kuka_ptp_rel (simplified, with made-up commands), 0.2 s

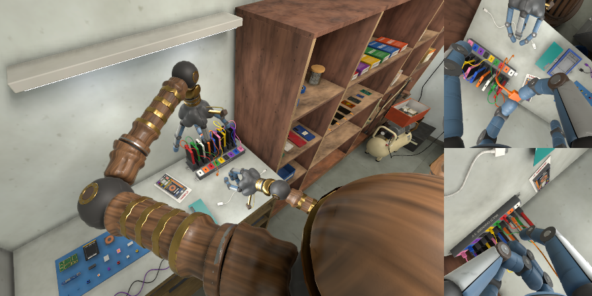R joints 6 -19 -26 108 -12 -27 5, 611 4 148, 86 26 -43, 42 11 90, 0, tips 0 33 117, 18 0 179, 1 -8 151, -17 0 179. L joints 34 73 -78 99 78 -99 53, 687 84 420, -2 -10 -99, -99 16 0, 10, tips 0 15 161, 116 0 177, 0 -15 161, -119 0 176. Torso joints 642. Base. Camera 138 368 1020, 55 -38 -74, -59 -81 -3

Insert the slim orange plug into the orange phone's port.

R: PTP_REL {A1 -4.86, A2 3.56, A3 5.18, A4 -6.72, A5 8.53, A6 7.92, A7 -4.19}
L: GRIP(0.0)
